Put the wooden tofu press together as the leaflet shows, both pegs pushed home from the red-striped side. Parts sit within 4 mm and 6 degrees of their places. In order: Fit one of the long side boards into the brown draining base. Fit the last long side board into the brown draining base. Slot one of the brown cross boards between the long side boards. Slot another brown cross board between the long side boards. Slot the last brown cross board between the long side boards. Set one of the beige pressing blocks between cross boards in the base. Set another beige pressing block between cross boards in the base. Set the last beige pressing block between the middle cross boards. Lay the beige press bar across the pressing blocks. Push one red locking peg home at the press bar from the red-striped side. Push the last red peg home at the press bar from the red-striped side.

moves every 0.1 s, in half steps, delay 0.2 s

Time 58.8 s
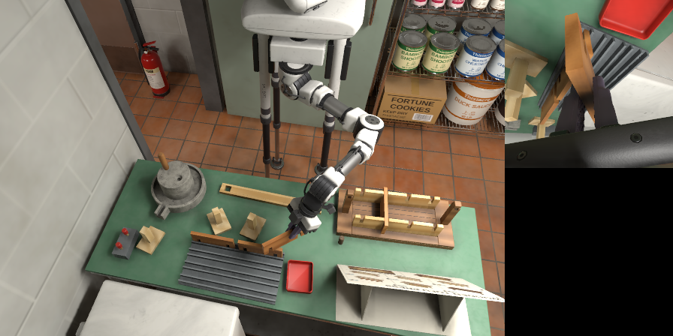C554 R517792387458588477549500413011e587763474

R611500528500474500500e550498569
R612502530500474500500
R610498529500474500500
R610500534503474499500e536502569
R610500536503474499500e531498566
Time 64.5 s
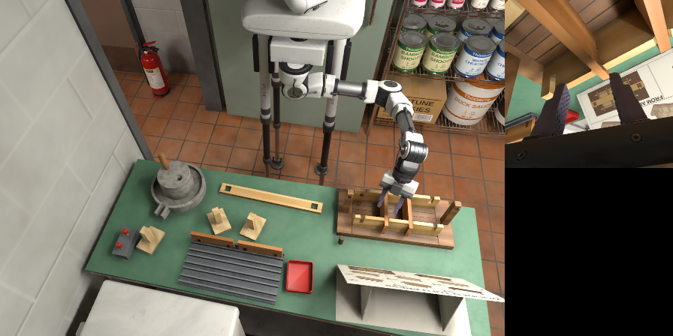C554 R597799412474588460584500445046e613770524

R400508451500538500500e476498424
R398508455500538500500
R395508460500538500500
R393504463500538500500
R394508469501536498500e459498428
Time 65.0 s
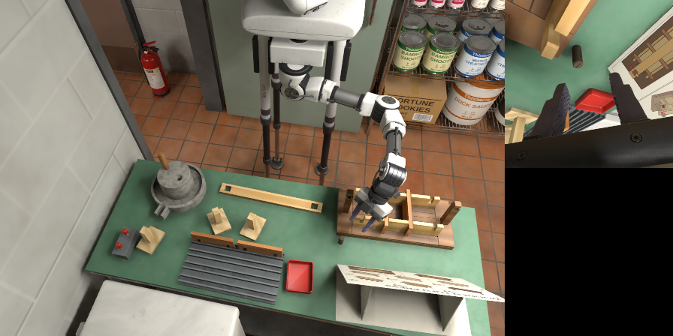C554 R570801399463588472560499420046e607770503

R393508470501536498500e455494430
R393508473500538500500e451494429
R392508475500538500500e447498434
R392506479498536499500e443500434
R389506482499536497500e436500434
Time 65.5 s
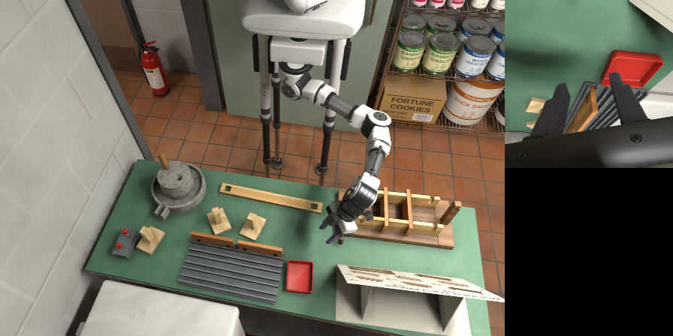C554 R539804390456589488526499403046e592770480

R391506484501536498500e430494435
R391506484500536500500e425494436
R396506487500534500500e425494443
R406504491500532500500e428492453
R429504492500524500500
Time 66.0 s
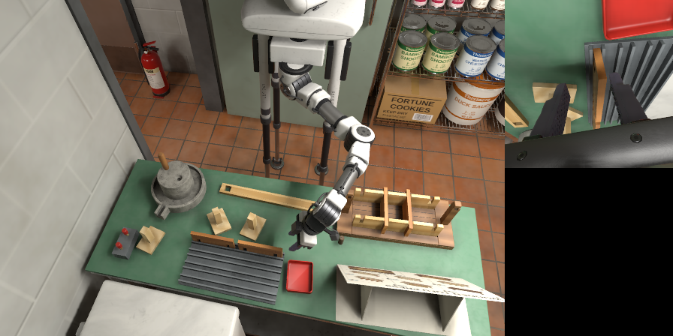C554 R510805385455589503492500400046e573769463

R452502493500516500500
R478504497500508500500
hold
R500500500
hold
